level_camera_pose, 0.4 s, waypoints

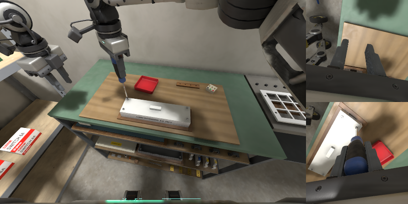R -119 239 341, 0 100 0, -62 0 78, 29. L -339 282 324, 0 100 0, 19 0 98, 33. Base. Head 0 50. Camera 451, 0 77 64, 100 0 0
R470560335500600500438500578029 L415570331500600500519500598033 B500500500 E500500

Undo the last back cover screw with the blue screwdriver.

R470561335500600500492500600000
